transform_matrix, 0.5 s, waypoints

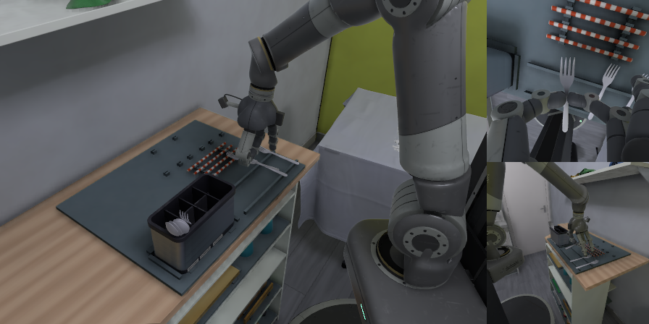R 363 -322 85, 13 9 -99, -39 -91 -14, 0, tips 0 -15 157, 30 107 170, 0 9 160, -30 107 170. Base. Camera 404 475 681, -3 -80 -60, -100 2 2
matrix: 0.911 -0.394 0.125 0.363 -0.406 -0.909 0.095 -0.322 0.076 -0.137 -0.988 0.085; gripper: 0.000; thumb: 0.000 -0.015 0.157; index: 0.030 0.107 0.170; middle: 0.000 0.009 0.160; ring: -0.030 0.107 0.170
base: 0.000 0.000 0.000

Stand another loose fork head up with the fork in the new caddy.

matrix: 0.938 0.037 0.344 0.373 -0.095 -0.928 0.359 -0.286 0.333 -0.370 -0.868 0.138; thumb: 0.000 -0.011 0.155; index: 0.030 0.095 0.176; middle: 0.000 0.001 0.156; ring: -0.030 0.099 0.175
